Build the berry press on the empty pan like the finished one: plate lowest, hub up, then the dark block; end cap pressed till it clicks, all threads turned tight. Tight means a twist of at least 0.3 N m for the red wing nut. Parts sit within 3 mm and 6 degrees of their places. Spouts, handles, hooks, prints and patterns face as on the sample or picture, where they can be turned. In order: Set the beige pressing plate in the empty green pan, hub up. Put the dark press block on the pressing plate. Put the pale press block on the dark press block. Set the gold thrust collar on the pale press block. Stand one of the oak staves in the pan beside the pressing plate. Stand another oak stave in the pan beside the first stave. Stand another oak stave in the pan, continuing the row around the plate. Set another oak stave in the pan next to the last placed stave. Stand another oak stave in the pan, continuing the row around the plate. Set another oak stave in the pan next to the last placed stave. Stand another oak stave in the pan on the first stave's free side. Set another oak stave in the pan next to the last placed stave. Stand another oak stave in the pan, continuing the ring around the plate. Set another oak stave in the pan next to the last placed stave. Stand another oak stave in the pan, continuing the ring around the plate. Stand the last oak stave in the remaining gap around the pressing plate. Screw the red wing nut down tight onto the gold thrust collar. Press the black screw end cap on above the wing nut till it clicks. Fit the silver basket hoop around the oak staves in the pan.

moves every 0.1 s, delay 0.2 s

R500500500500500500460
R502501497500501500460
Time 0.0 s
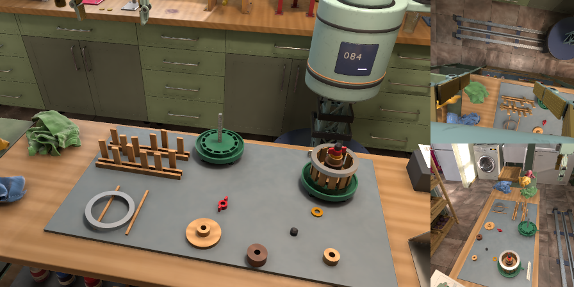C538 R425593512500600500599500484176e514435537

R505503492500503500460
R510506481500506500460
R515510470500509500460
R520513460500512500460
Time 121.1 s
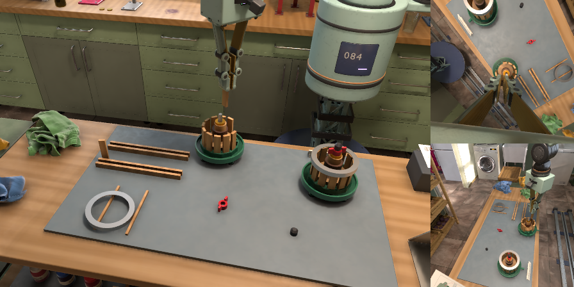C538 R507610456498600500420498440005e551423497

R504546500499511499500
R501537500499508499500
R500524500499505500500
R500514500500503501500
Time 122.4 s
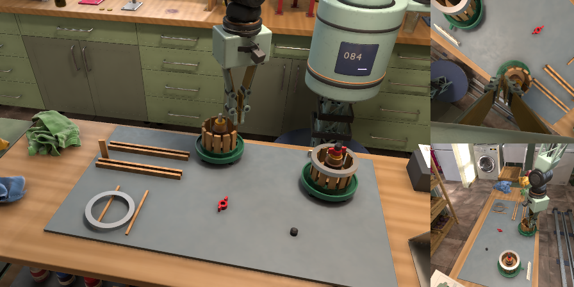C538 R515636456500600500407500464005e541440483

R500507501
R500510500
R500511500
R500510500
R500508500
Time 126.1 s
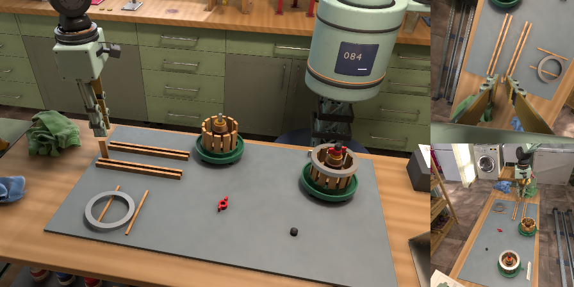C538 R424639444502600501503501400022e500480492

R499508500
hold
hold
hold
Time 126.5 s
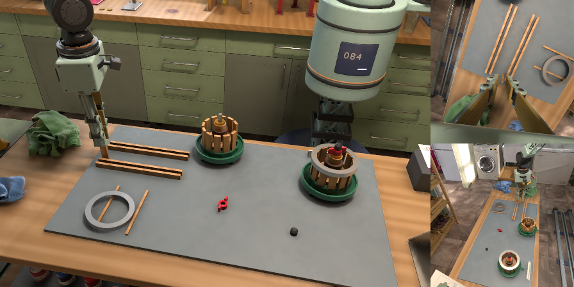C538 R423646444501600500506500400022e499484491

R500501500500500500478
hold
hold
hold
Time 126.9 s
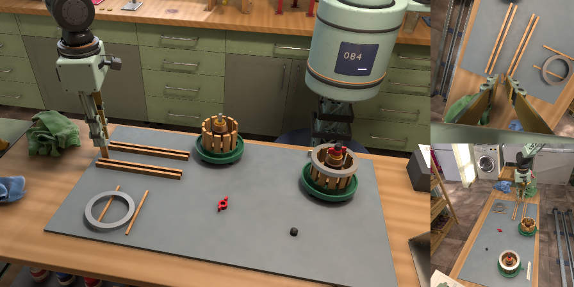C538 R423646444500600500506500400022e499484491

hold
hold
hold
hold
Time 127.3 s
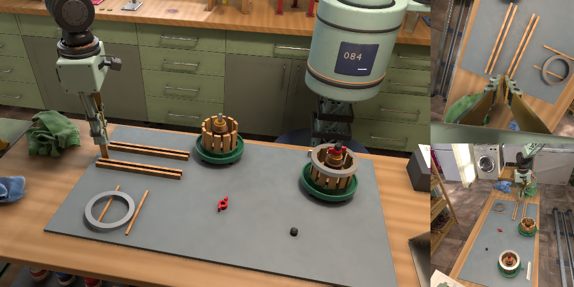C538 R423646444500600500506500400006e499484491

R500499500
R500494500
R501488500500501500500
R501480500500504500500
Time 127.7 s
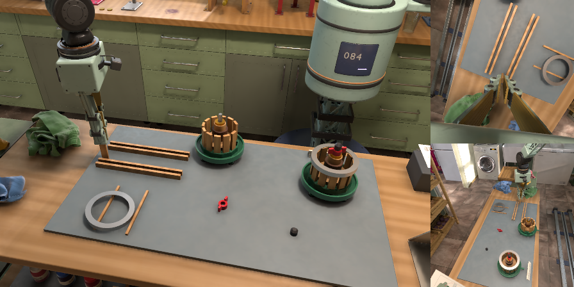C538 R423646444500600500506500400005e499484491

R503476500501507500500
R509471501501512500500
R517470501501516499500
R528475502501518499500
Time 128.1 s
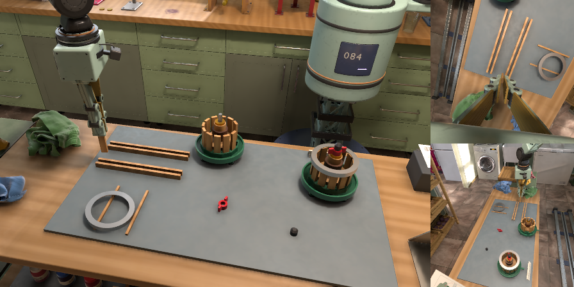C538 R424637444500600500499500400005e501478492

R537481503501519499500
R543485504501519499500
R545485504501519498500
R546486504502519497500
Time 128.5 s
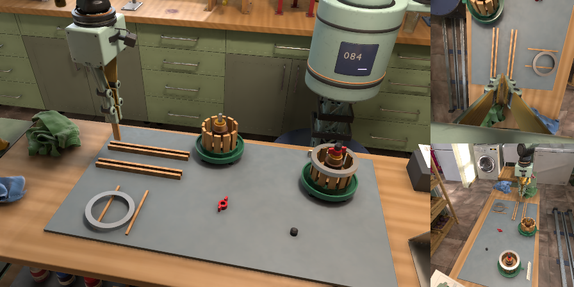C538 R437628445499600500472500404005e509465493

R545486504502519497500
R545485504501518498500
R545485503501518498500
R546486504501519497500
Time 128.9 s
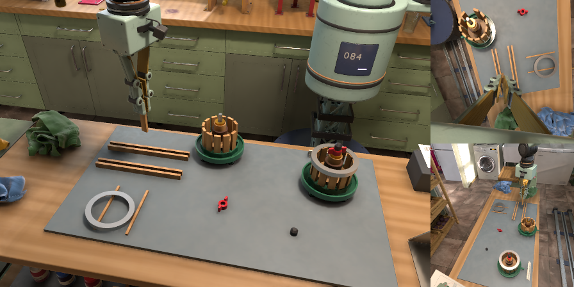C538 R453622447499600501450501414005e520452493

R545486504501519497500
R545486504501519497500
R545486504501519497500
R545486504501519497500
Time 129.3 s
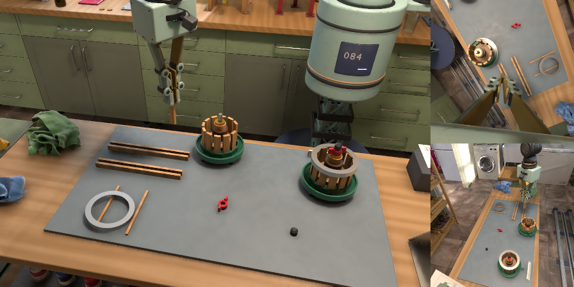C538 R474615448500600501426501433005e531441494

R545486503501519497500
R545486503501519498500
R545487503501519498500
R542489504501519497500
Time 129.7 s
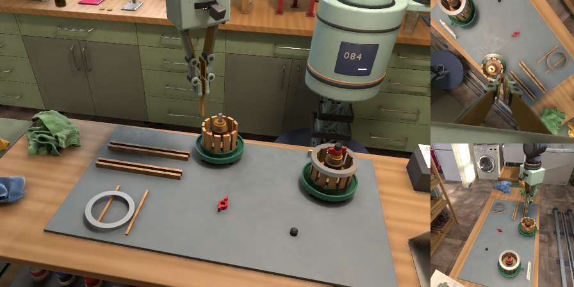C538 R493610450502600501410502456005e542431495

R538495503501518497500
R528509502500518497500
R519521501500519498500
R509533501500518498500
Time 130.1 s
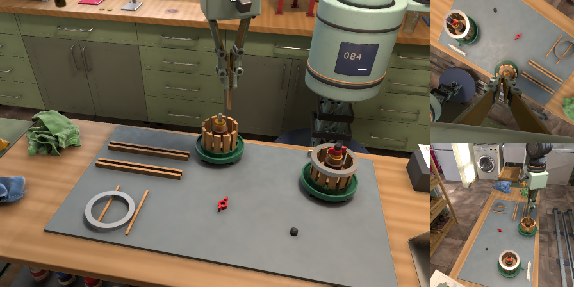C538 R510606451503600501402503482005e552423496

R503538500500517498500
R500534500499514499500
R500525500499510500500
R500513500499506501500
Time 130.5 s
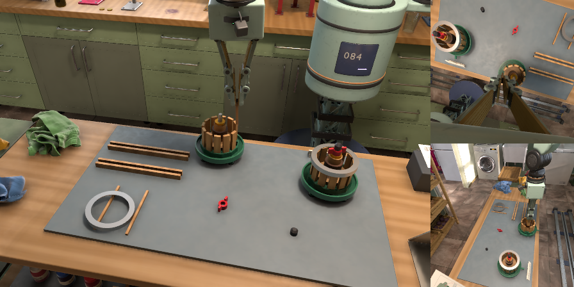C538 R514620451506600500400506508005e548429491

R500508500
R500503500500501500500
hold
hold
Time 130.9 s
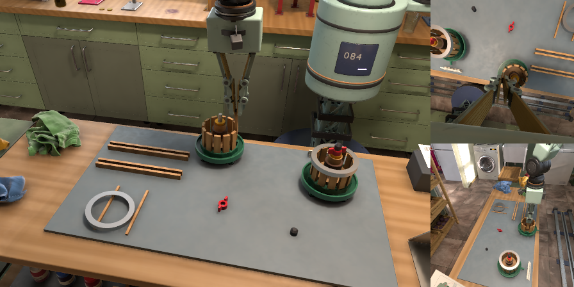C538 R513626451505600499401505515005e544434488

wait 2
R500504500
R500509500
R500513500
R501514501
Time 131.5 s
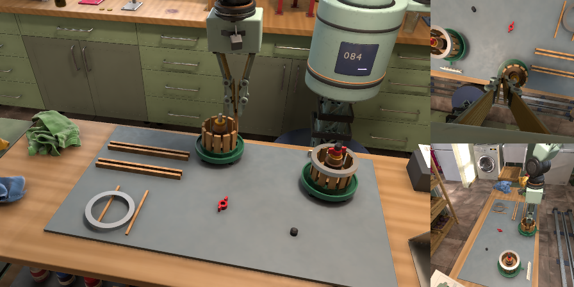C538 R514626451506600499401506516005e544435487

R500515501
R500515500
R500513500
R500511500
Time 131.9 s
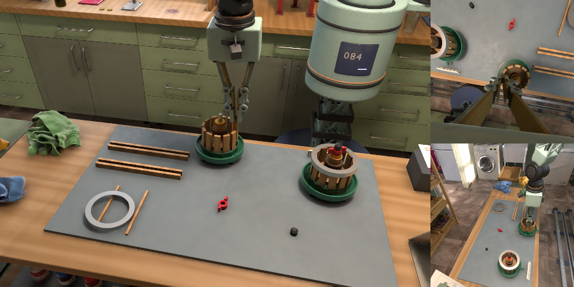C538 R514632451506600499401506516005e541439485

R500510500
R500509500
R501508500
R501506500
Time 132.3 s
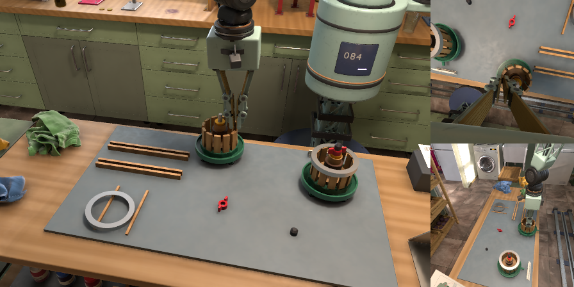C538 R514637451506600499401506516005e539442482

R500504500
hold
hold
hold
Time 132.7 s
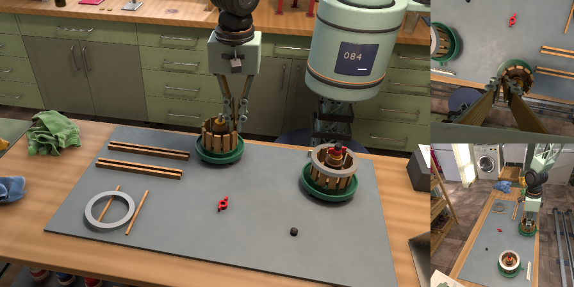C538 R514639451505600499401505515005e538444481

R500501500500500500510
R501501500500500500505
hold
hold
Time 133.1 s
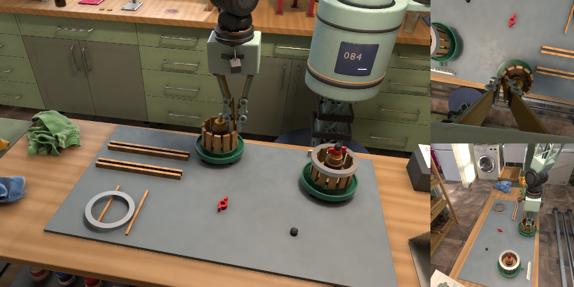C538 R514639451506600499401506516005e538444481

hold
hold
R500497500
R500491500
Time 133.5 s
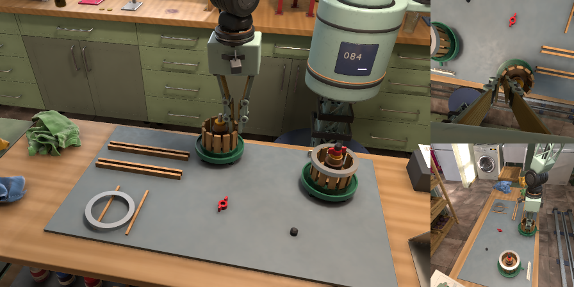C538 R514640451506600499401506516011e538444481

R499487500
R499486500
R499487500500497500531
R500488500500492500500
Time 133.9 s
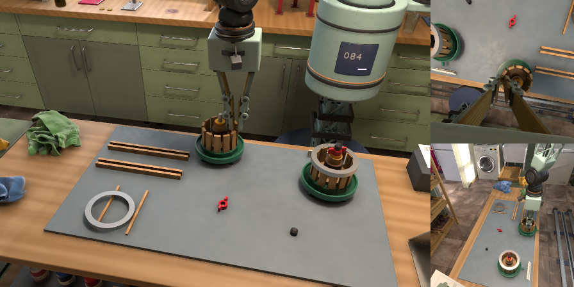C538 R514637451505600499401506516011e539442482

R500488500500487500500
R500485500501484500500
R500481500501482500500
R500481500500481500500
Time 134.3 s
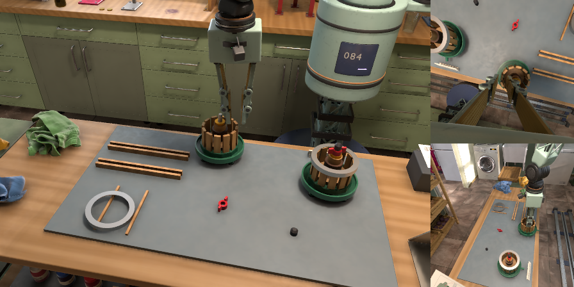C538 R514631451505600499400505505032e542438485

R500483499500480500500
R500485498500480501500
R499491494500481501500
R498500489500481500500
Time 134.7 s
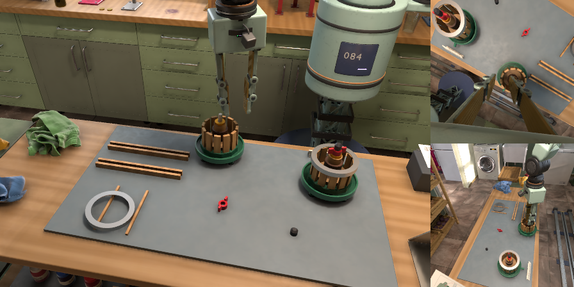C538 R514625452505600501402505482042e546433488

R497507484501481500500
R497509483500480500500
R498509483500481500500
R497508484499481501500
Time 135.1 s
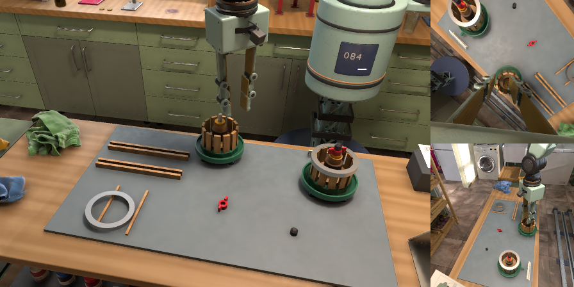C538 R513623447504600502413504451042e547434485

R497509483499481501500
R497509483499480501500
R497509483499480500500
R497509483499481500500
